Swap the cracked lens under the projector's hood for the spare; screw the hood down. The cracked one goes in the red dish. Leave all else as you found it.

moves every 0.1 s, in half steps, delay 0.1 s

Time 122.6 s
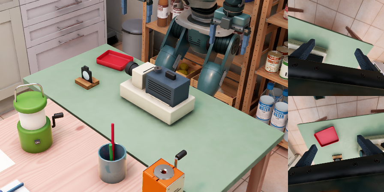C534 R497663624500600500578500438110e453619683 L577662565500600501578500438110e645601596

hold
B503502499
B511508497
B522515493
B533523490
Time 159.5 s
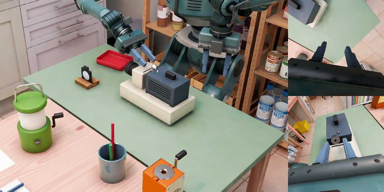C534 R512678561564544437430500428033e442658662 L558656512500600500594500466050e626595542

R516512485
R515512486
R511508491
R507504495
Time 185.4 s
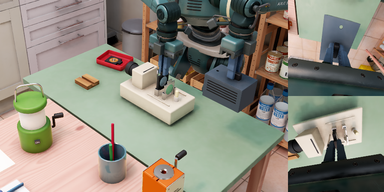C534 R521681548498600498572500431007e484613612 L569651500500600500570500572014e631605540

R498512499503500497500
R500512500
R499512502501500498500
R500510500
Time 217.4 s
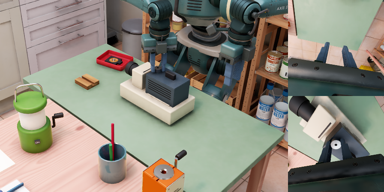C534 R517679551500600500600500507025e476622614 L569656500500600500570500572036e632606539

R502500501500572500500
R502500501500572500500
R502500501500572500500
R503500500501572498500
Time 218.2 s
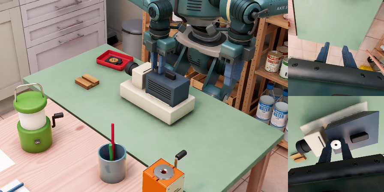C534 R517679551500600500554500416025e476620615 L568656500500600500570500572036e632606540

R503500500501572498500
R503500500500574500500
R503500500500572500500
R503500500500572500500
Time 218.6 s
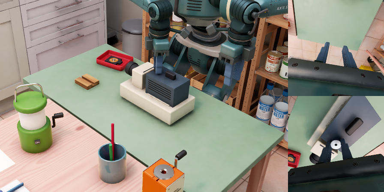C534 R517679552500600500503500400025e476619615 L569656500500600500570500572036e632606540

R503500500500572500500
R501500498501574498500
R501500498501574498500
R501500498500574500500
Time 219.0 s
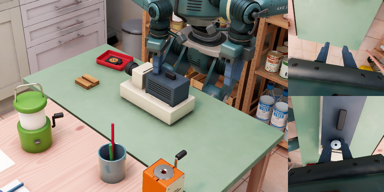C534 R517679552500600500452500412025e477617615 L569656500500600500570500572036e632606540

R501500498500572500500e507482501
R501500498500572500500
R501500498501574498500
R501500498500572497500
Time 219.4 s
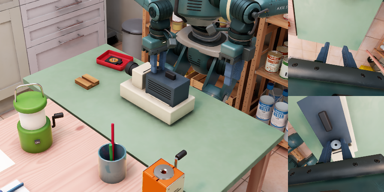C534 R517679552500600500414500450025e478614615 L569656500500600500570500572036e632606540

R501500498498572499500
R501500498498572499500
R501500498500572500500
R501500498500574500500
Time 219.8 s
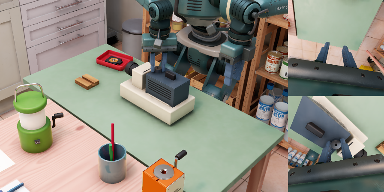C534 R517679552500600500400500500025e479612615 L569656500500600500570500572036e632606540

R501500498498574499500
R501500498498572499500
R501500498501572498500
R501500498500572497500
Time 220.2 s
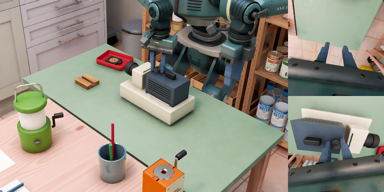C534 R517679552500600500411499545025e479611615 L569656500500600500570500572036e632606540

R501500498498574499500
R501500498500574500500
R501500498500572500500
R501500498500574500500
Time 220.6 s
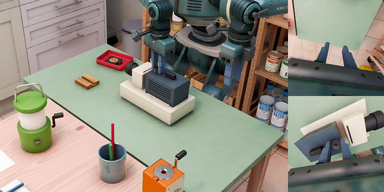C534 R517679552500600500452500588025e481608615 L569656500500600500570500572036e632606540

R500500500500486500500
hold
hold
hold
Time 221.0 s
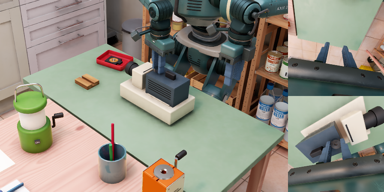C534 R517679552500600501447499585024e481608615 L569656500500600500570500572036e632606540

hold
R498500499499506502500
R498500499497512500500
R498500499497512500500
hold
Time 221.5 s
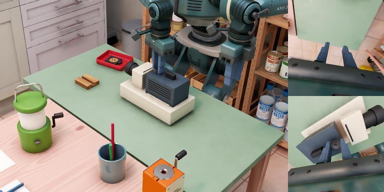C534 R517679552500600500450500587024e481608616 L569656500500600500570500572036e632606540

hold
R498500499500504500516
hold
hold
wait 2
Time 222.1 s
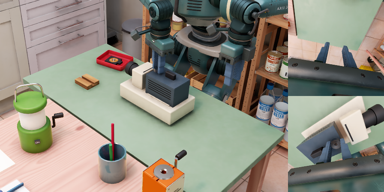C534 R517679552500600500451500587029e481608616 L569656500500600500570500572036e632606540

hold
hold
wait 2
R502490501
R502474501
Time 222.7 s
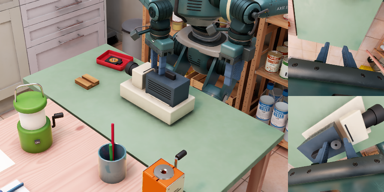C534 R517679552500600500452500588040e481607616 L569656500500600500570500572036e632606540

R499452504
R497436513
R493430533
R486434554
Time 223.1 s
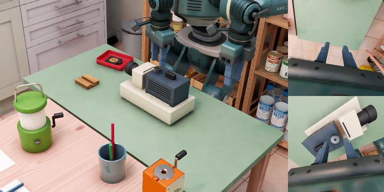C534 R516668554500600500452500588040e479601620 L569656500500600500570500572036e632606540

R482440564
R483448562
R489464546
R493480526
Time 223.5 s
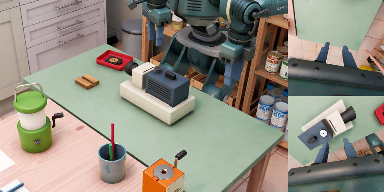C534 R513656566500600499452500588040e472593630 L569656500500600500570500572036e632606540

R497492513
R499498504
hold
hold
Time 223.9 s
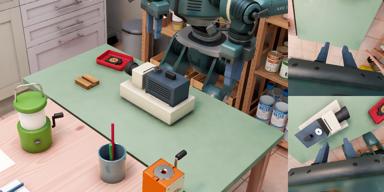C534 R512654569500600500452500588040e471592631 L569656500500600500570500572036e632606540

R500500500
hold
hold
hold
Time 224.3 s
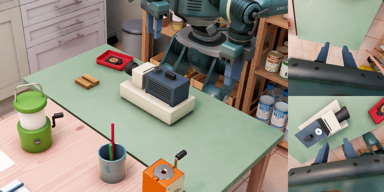C534 R513654569500600500452500588040e471592631 L569656500500600500570500572036e632606540

hold
hold
hold
hold
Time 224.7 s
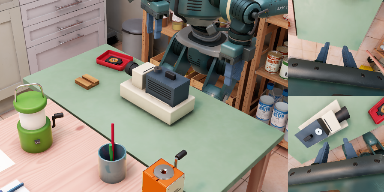C534 R513654569500600500452500588040e471592631 L569656500500600500570500572036e632606540

done
